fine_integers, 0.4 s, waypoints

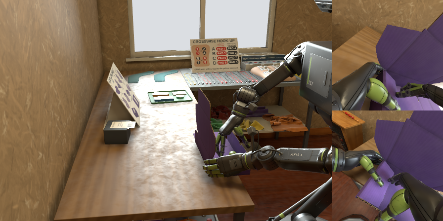R 435 46 834, -23 19 -95, 97 7 -23, 96, tips 15 -12 123, 21 104 125, 4 106 125, -13 107 122, -28 104 102. L 510 93 824, 13 -90 -41, -96 -22 17, 96, tips 16 11 123, 20 -97 126, 4 -106 125, -13 -107 122, -28 -104 102. Base. Camera 802 1171 1447, -8 -93 -36, -100 9 -2
43541,4612,83416,-19599,-20491,343,9600,1538,-1206,12308,2088,10374,12481,443,10603,12530,-1267,10678,12156,-2780,10429,10214,51020,9284,82358,17338,-12357,9576,9600,1609,1064,12295,2046,-9743,12605,389,-10649,12521,-1265,-10681,12182,-2812,-10420,10233,0,0,0

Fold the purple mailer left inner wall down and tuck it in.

43509,4609,83347,-19574,-20489,383,9515,1545,-1203,12310,2165,10659,12358,468,10549,12525,-1257,10638,12122,-2775,10462,10262,51611,13397,84287,17647,-11784,8752,9600,1409,1264,12295,2136,-10242,12516,390,-10638,12508,-1267,-10680,12184,-2757,-10355,10271,19,4,-1
